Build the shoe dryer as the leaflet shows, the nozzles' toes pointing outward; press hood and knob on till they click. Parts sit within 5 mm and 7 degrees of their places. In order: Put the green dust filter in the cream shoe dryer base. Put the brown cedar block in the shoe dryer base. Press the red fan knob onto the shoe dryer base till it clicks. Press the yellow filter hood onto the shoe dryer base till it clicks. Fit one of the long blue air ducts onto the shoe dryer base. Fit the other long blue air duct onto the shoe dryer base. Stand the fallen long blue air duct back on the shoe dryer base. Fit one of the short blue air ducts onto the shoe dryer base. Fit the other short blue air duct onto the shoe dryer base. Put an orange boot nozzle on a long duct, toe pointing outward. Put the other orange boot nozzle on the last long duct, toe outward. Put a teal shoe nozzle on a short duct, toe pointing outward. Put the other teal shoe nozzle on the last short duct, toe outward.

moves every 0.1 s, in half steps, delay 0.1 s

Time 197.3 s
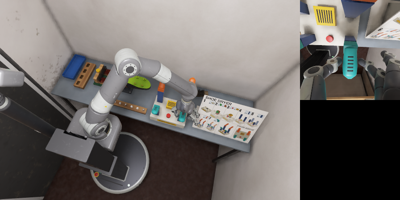C563 R551786365501599483596495471050t500463675i530602673m500536678r470602673e473656376

R500464500i500514490r500516489
R500442498i500513490r500511492
R498428498r500507494
R495418489i500506495
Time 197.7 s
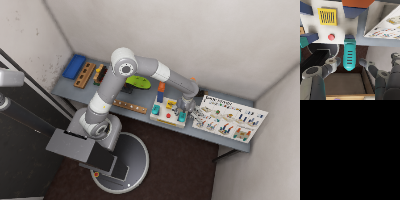C563 R551776364501599483596494472054t500460675i530621660m500538678r470623659e470653374

R492410473r500503497
R486410456
R482418438
R482434438
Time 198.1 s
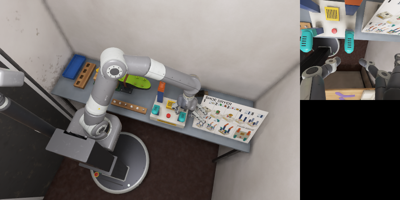C563 R549757357501599484596494472054t500460675i530624657m500538678r470622660e461644366

R485452448r500504496
R489474470
R497490488
hold
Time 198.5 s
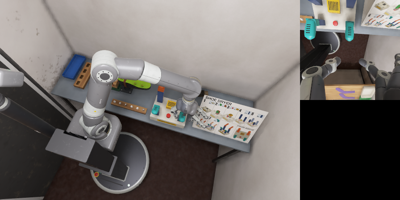C563 R546748348501599484596494471054t500460675i530624657m500538678r470622659e455639358

R500500500
hold
hold
hold
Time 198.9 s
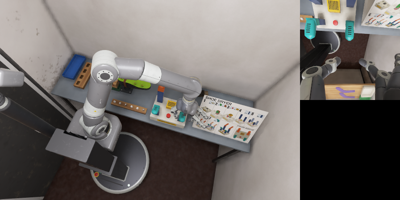C563 R546748348501599483596495471054t500460675i530624657m500538678r470622659e455639358

hold
hold
R500500500
hold
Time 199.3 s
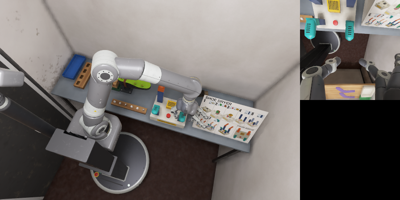C563 R546748348501599483596495471054t500460675i530624657m500538678r470622659e455639358

hold
hold
hold
hold
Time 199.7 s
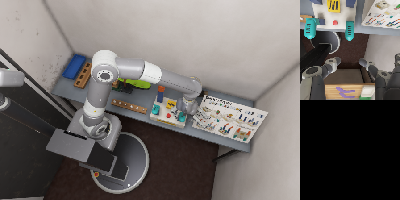C563 R546748348501599483596495471054t500460675i530624657m500538678r470622659e455639358

done
